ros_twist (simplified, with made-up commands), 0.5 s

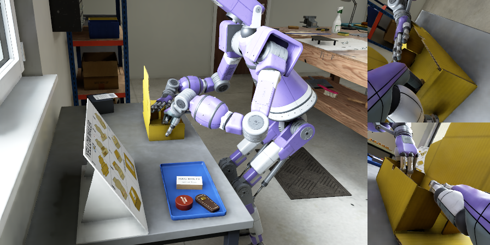R 454 -139 3, 14 50 -85, 55 68 49, 29, tips 50 105 75, 27 144 97, 4 154 102, -18 143 99. L 478 96 36, 37 -1 -93, 2 100 -1, 7, tips 16 -36 124, 23 -58 125, 6 -58 124, -10 -43 54. Base. Camera 703 1444 655, -20 -90 -39, -98 21 2

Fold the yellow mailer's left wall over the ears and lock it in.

right_twist: {linear: {x: -0.001, y: 0.001, z: 0.010}, angular: {x: 0.00, y: 0.00, z: 0.00}}
right_gripper: {position: 0.029}
right_thumb: {thumb_x: -0.005, thumb_y: 0.004, thumb_z: -0.002}
right_index: {index_x: 0.000, index_y: 0.000, index_z: 0.000}
right_middle: {middle_x: 0.000, middle_y: 0.000, middle_z: 0.000}
right_ring: {ring_x: 0.002, ring_y: 0.003, ring_z: -0.002}
left_twist: {linear: {x: 0.000, y: 0.000, z: 0.000}, angular: {x: 0.00, y: 0.00, z: 0.00}}
left_gripper: {position: 0.000}
left_thumb: {thumb_x: 0.000, thumb_y: 0.000, thumb_z: 0.000}
left_index: {index_x: 0.000, index_y: 0.000, index_z: 0.000}
left_middle: {middle_x: 0.000, middle_y: 0.000, middle_z: 0.000}
left_ring: {ring_x: 0.000, ring_y: 0.000, ring_z: 0.000}
cmd_vel: {linear: {x: 0.000, y: 0.000}, angular: {z: 0.000}}
